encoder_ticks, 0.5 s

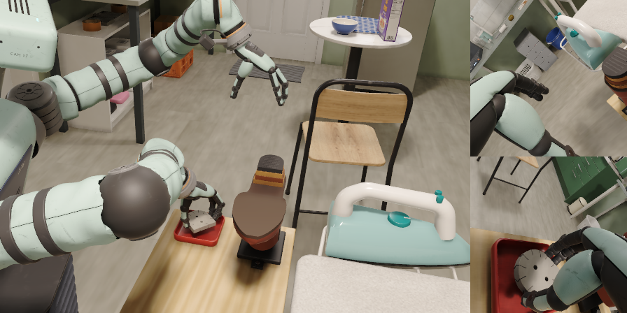R joints 127 36 -97 110 -133 65 -115, 499 86 37, 0 0 -100, 84 54 0, 49, tips 14 9 105, 18 71 105, 4 71 105. L joints 108 63 -41 90 118 -119 76, 613 184 279, 0 0 -100, -97 24 0, 81, tips 13 11 103, 18 -89 104, 3 -89 106. Torso joints 104. Base. Camera 510 -736 673, 6 86 -50, 100 -4 5
3494,2456,944,3301,531,2789,741,49,14,9,105,18,71,105,4,71,105,3282,2764,1581,3072,3395,689,2912,81,13,11,103,18,-89,104,3,-89,106,104,0,0,2048

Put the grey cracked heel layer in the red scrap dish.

3467,2440,930,3297,489,2780,771,34,14,24,103,18,61,105,4,65,105,3281,2764,1581,3073,3395,689,2911,81,13,11,103,18,-89,104,3,-90,105,104,0,0,2048
